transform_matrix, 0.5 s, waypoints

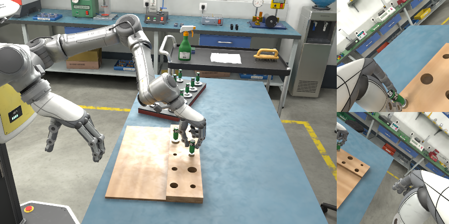R 494 -356 261, 0 0 -100, 100 0 0, 104, tips 9 -10 133, 25 112 135, 7 113 135, -11 113 131. L 756 14 71, 5 -1 -100, -99 14 -5, 9, tips 15 -31 134, 17 -67 136, 6 -47 80, -11 -43 71. Base. Camera 795 -954 694, -12 88 -46, 99 15 3
right matrix: 0.000 1.000 -0.002 0.494 1.000 0.000 0.002 -0.356 0.002 -0.002 -1.000 0.261; gripper: 0.104; thumb: 0.009 -0.010 0.133; index: 0.025 0.112 0.135; middle: 0.007 0.113 0.135; ring: -0.011 0.113 0.131
left matrix: -0.140 -0.989 0.050 0.756 -0.990 0.140 -0.009 0.014 0.002 -0.051 -0.999 0.071; gripper: 0.009; thumb: 0.015 -0.031 0.134; index: 0.017 -0.067 0.136; middle: 0.006 -0.047 0.080; ring: -0.011 -0.043 0.071
base: 0.000 0.000 0.000

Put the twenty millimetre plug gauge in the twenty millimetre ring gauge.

right matrix: 0.000 1.000 -0.004 0.495 1.000 0.000 0.001 -0.355 0.001 -0.004 -1.000 0.261
left matrix: -0.140 -0.989 0.050 0.756 -0.990 0.140 -0.010 0.014 0.003 -0.051 -0.999 0.068; gripper: 0.000; thumb: 0.017 -0.048 0.130; index: 0.020 -0.048 0.130; middle: 0.007 -0.047 0.077; ring: -0.011 -0.043 0.069
